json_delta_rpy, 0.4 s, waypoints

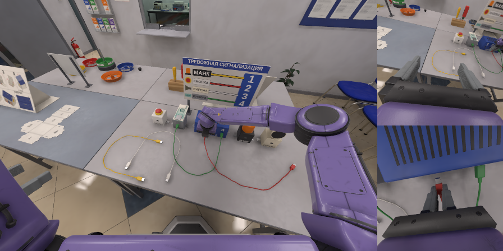R 569 -98 870, 24 -6 -97, -25 -97 0, 15. L 267 472 1081, 89 -18 -43, -20 -98 -1, 94. Base. Head 0 49. Camera 128 0 1458, 66 0 -75, 0 -100 0

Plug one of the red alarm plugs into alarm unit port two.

{"right": {"position": {"x": 3.6, "y": -0.9, "z": -0.2}, "rotation": {"roll": 0.0, "pitch": 0.2, "yaw": 0.0}, "grip": 0.00}, "left": {"position": {"x": 0.0, "y": -0.1, "z": 0.0}}, "base": {"forward": 0.2, "left": 0.0, "turn_left": 0.0}, "head": {"pan": 0.8, "tilt": -0.3}}
